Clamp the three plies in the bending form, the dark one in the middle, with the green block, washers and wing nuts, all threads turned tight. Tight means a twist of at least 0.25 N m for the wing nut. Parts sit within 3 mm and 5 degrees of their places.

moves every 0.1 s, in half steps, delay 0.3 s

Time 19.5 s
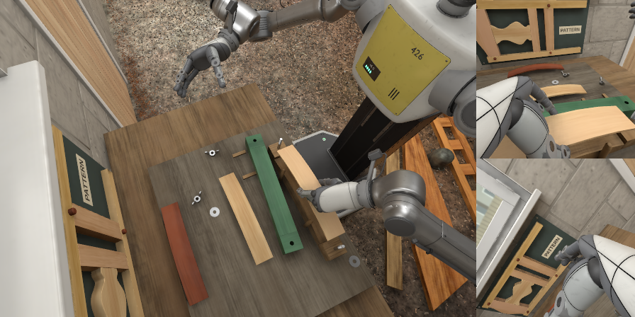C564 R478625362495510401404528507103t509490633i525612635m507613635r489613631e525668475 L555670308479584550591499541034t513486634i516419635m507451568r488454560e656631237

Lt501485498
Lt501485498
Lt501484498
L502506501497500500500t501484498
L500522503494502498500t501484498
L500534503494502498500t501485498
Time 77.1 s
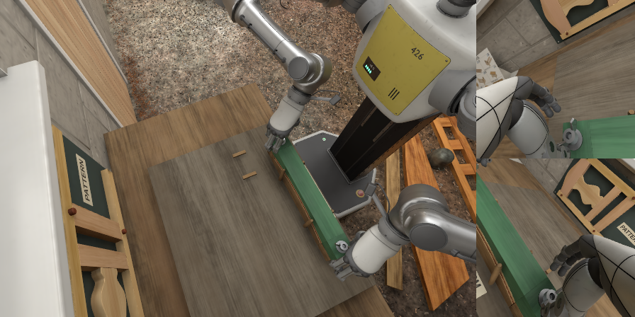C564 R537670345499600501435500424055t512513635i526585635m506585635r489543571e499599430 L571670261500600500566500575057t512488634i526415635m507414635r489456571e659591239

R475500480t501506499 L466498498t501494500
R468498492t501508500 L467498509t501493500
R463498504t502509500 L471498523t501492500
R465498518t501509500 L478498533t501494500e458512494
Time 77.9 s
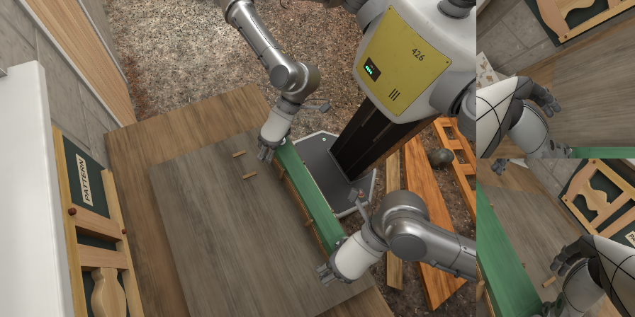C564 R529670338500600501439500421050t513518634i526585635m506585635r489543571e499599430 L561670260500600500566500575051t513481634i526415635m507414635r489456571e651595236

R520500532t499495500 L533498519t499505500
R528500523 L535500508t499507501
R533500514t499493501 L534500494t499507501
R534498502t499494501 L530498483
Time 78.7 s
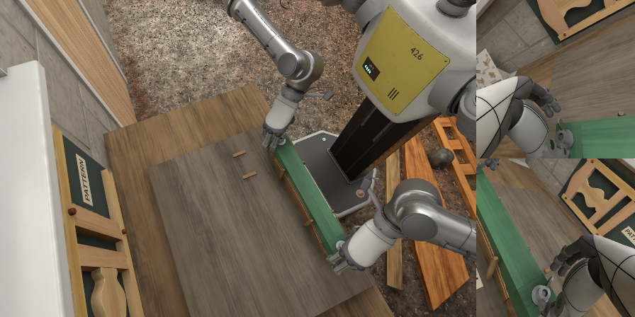C564 R535670347500600500439500421053t513515634i526585635m506585635r489543571e499599436 L570670265500600500566500575054t513485635i526415635m507414635r489456571e656592238

R494498469 L478498477t501497500
R485498475t501505499 L470498486t501495500
R474498481t501507500 L466498498t501494499
R468498492t501508500 L467498509t501492499
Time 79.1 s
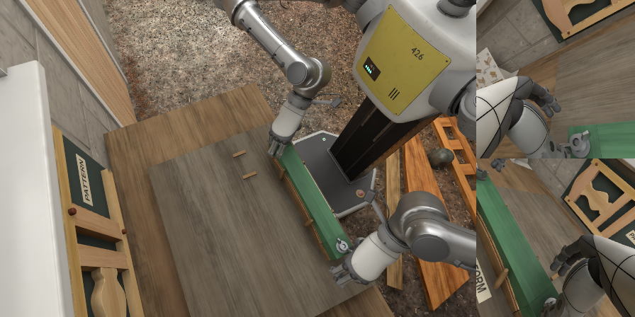C564 R538671341500600501439500420059t512510634i526585635m506585635r489543571e499600428 L570671258500600500566500575059t512490634i526415635m507414635r489456571e660590239

R465498502t502509500 L471498523t501492499
R463500516t501509500 L478498533t501495500
R472500528t501504500 L490498538
R484498536 L502498538
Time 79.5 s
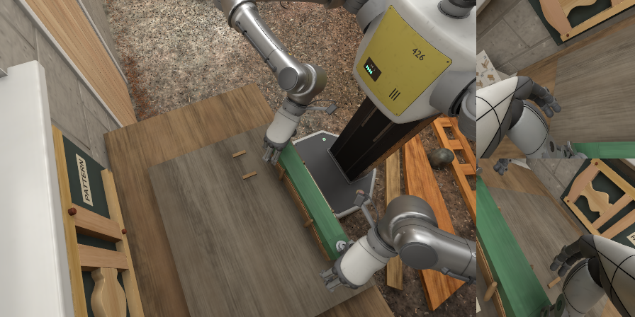C564 R533670337500600501439500421055t513514634i526585635m506585635r489543571e500600427 L563671257500600500566500575054t513485633i526415635m507414635r489456571e655593237

R497498539 L515498535t500502501
R504500529t499497500 L517498527t499504501
R504500517t499495500 Lt499506501
Rt499494500 Lt499506500
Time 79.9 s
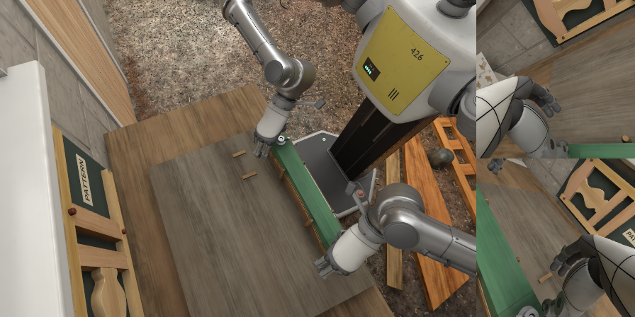C564 R527671342500600500439500421048t514521634i526585635m506585635r489543571e499599434 L561671264500600500566500575048t514479633i526415635m507414635r489456571e649596236

Rt499493500 Lt499506500
Lt499506500
Rt499494501
Lt499505500
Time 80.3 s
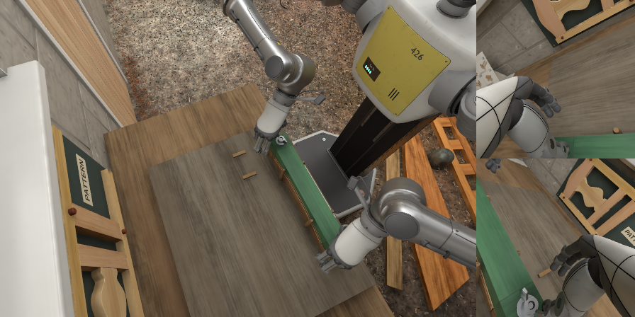C564 R528671344500600500439500421049t513519634i526585635m506585635r489543571e499599437 L563671266500600500566500575051t513482634i526415635m507414635r489456571e648596236

Rt499495501
Rt499496500
hold
hold
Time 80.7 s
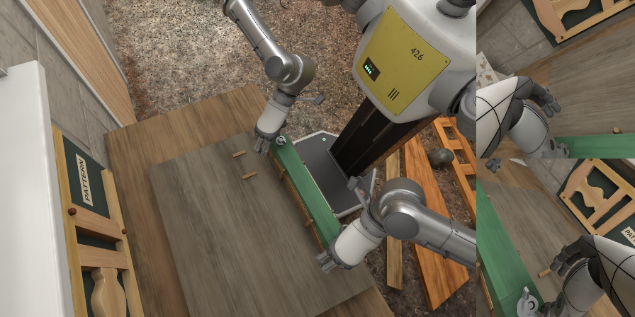C564 R528671344500600501439500421053t513516634i526585635m506585635r489543571e499599437 L563671266500600500566500575053t513484634i526415635m507414635r489456571e648596236

R511498515 L516498508
R521498522 L531498510
R530498520 L534498502
R535500508 L533498491
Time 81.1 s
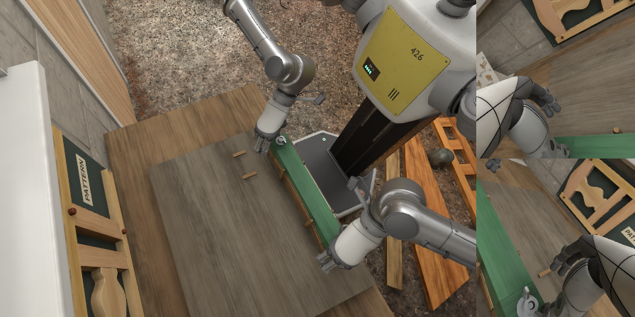C564 R528671345500600501439500421053t513515634i526585635m506585635r489543571e499599437 L563671266500600500566500575054t513484634i526415635m507414635r489456571e648596236

R535500495t500498499 L526498480t500502499
R530500486 L517498473
R523498478t500500499 L505498468
R516498471t500501500 L497498469t500499500
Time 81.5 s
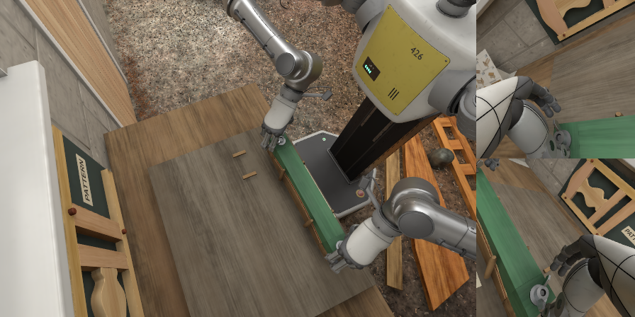C564 R534671348500600500439500421055t513514634i526585635m506585635r489543571e499599437 L570671266500600500566500575055t513486634i526415635m507414635r489456571e655594237

R501498470t500503500 L486498473t500497500
R490500471 L477498478t501496501
R481500476t501505501 L470498489t501494501
R474498484t501507501 L467498499t501493501
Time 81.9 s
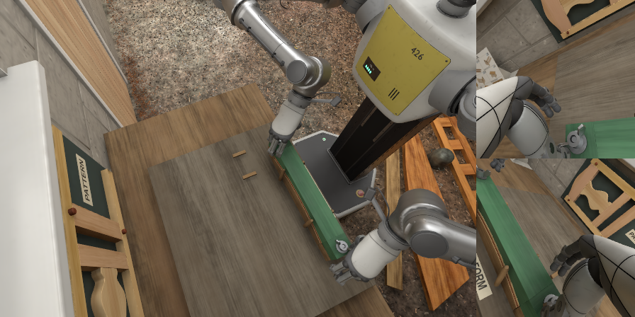C564 R538671342500600501439500420057t512511633i526585635m506585635r489543571e499600429 L570671259500600500566500575058t512489633i526415635m507414635r489456571e660591239

R469498493t501508500 L468498510t501491500e459512493
R465500505t501509500 L471498523t501492500
R466500519t501507500 L478500533
R474500528t501505500 L490498538
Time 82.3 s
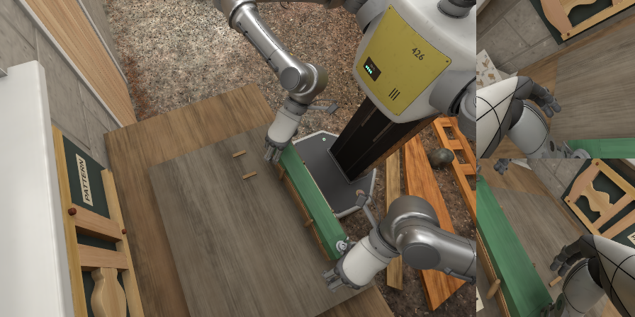C564 R534671337500600501439501421057t512512634i526585635m506585635r489543571e500600426 L565671256500600500566500575057t512488634i526415635m507414635r489456571e656593238

R486498533 L505498538
R496498536t500499500 L516498534t500502500
R509500536t499496500 L524498527t499504500
R517500532t499494500 L530498520t499506500
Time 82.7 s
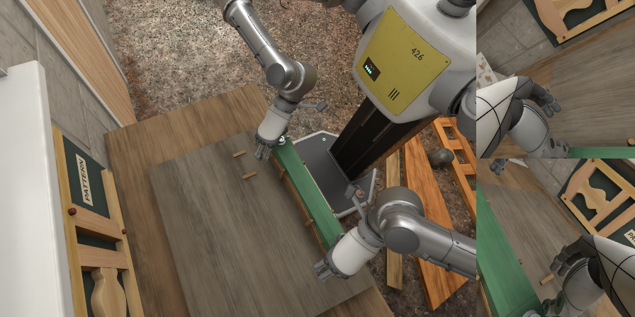C564 R528671340500600500439500421047t514522634i526585635m506585635r489543571e499600432 L560671262500600500566500575048t514479634i526415635m507414635r489456571e649595236

R527500524t499493500 L535500508t499507500
R533500514t499492500 L534500497t499507500
R536498501t499493500 L530498486t499507499
R533498491t499494500 L525498476
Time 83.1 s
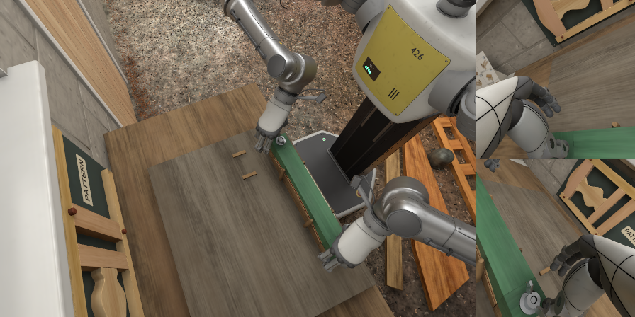C564 R529671347500600500439500421047t514521634i526585635m506585635r489543571e499600438 L565671267499600500566500575049t514480634i526415635m507414635r489456571e650595236

R528498482 L514498470
R522498474 L503498468
R510500472 L493498471t500499501
R500500472t500502500 L486498476t500497501
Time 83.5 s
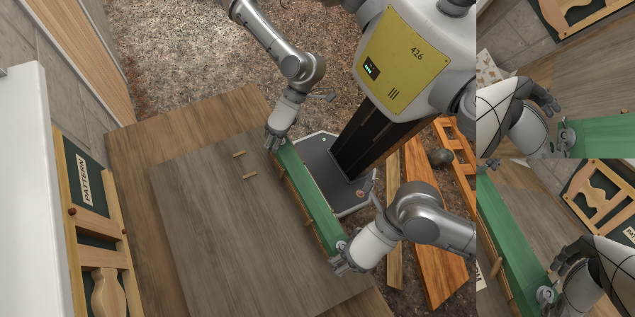C564 R536671346500600500439500421055t513514634i526585635m506585635r489543571e499600434 L571671264500600500566500575057t512487633i526415635m507414635r489456571e657592238

R493498476t501505500 L481498482t501494501
R490498481t501507500 L480498489t501491501
R487500487t502510500 L481498495t502488500
R488500490t502512500 L483498496t502485500
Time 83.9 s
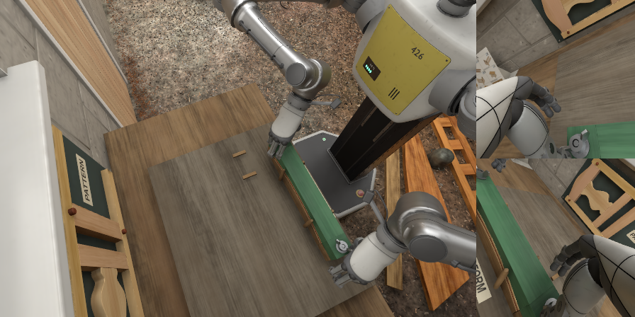C564 R538671341500600501440500420061t512508634i526585635m506585635r489543571e499601427 L569671258500600501566500575063t511493634i526415635m507414635r489456571e660591239

R489498494t502515500 L486500499t503482500
Rt503516500 Lt503481500
Rt503518500 L492498501t503480499
Rt503519500 Lt503480499
